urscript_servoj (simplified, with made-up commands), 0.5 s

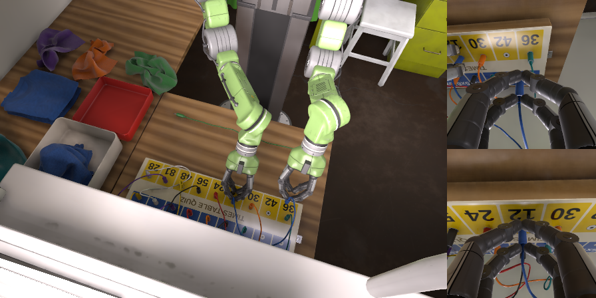R joints -35 8 20 69 137 83 103, 585 54 70, 55 0 -84, 0 100 0, 0, tips 18 -6 146, 18 7 147, -18 10 147, -18 -7 147. L joints 4 -4 26 97 148 112 45, 569 210 161, 46 -5 -88, 10 99 0, 0, tips 18 6 147, 18 -6 147, -18 -12 147, -18 6 147. Torso joints 748. Base. Camera 911 99 942, -46 -13 -88, -30 95 2
right: servoj([-0.6034, 0.1464, 0.3459, 1.2117, 2.3856, 1.4542, 1.7907])
right: rq_move(255)
right: set_thumb([0.018, -0.006, 0.146])
right: set_index([0.018, 0.007, 0.147])
right: set_middle([-0.018, 0.010, 0.147])
right: set_ring([-0.018, -0.007, 0.147])
left: servoj([0.0637, -0.0640, 0.4618, 1.6909, 2.5768, 1.9603, 0.7838])
left: rq_move(255)
left: set_thumb([0.018, 0.006, 0.147])
left: set_index([0.018, -0.006, 0.147])
left: set_middle([-0.018, -0.012, 0.147])
left: set_ring([-0.018, 0.006, 0.147])
set_torso([0.748])
set_base([0.000, 0.000, 0.0000])

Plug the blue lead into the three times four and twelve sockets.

right: servoj([-0.6029, 0.1476, 0.3468, 1.2113, 2.3857, 1.4545, 1.7896])
right: set_thumb([0.018, -0.011, 0.146])
right: set_index([0.018, 0.011, 0.146])
right: set_middle([-0.018, 0.011, 0.146])
right: set_ring([-0.018, -0.010, 0.145])
left: servoj([0.0244, 0.0158, 0.4301, 1.6207, 2.5822, 1.9004, 0.8752])
left: set_thumb([0.018, 0.001, 0.145])
left: set_index([0.018, 0.001, 0.144])
left: set_middle([-0.018, -0.005, 0.144])
left: set_ring([-0.018, 0.000, 0.144])
set_base([0.000, 0.000, -0.0004])
